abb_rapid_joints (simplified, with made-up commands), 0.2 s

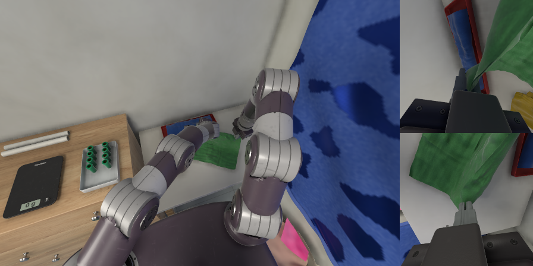R joints 31 29 28 97 19 14 -145, 437 -392 131, 22 -3 -98, 97 11 21, 2. L joints -50 66 18 46 -67 37 -16, 570 -225 130, 72 0 -69, -61 45 -64, 6. Torso joints 738. Base. Head -20 52. Camera 14 -29 829, 58 -21 -79, -34 -94 0
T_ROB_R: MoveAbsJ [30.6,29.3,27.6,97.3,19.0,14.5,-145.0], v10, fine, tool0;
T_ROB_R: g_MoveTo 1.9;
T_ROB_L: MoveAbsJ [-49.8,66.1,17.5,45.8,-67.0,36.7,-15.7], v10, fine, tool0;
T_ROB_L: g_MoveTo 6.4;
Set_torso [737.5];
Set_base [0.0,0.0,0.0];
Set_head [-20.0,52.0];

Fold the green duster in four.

T_ROB_R: MoveAbsJ [30.1,27.8,28.8,99.9,18.1,13.2,-144.4], v100, fine, tool0;
T_ROB_R: g_MoveTo 0.3;
T_ROB_L: MoveAbsJ [-50.3,61.2,22.1,49.7,-70.3,36.5,-10.9], v100, fine, tool0;
T_ROB_L: g_MoveTo 1.9;
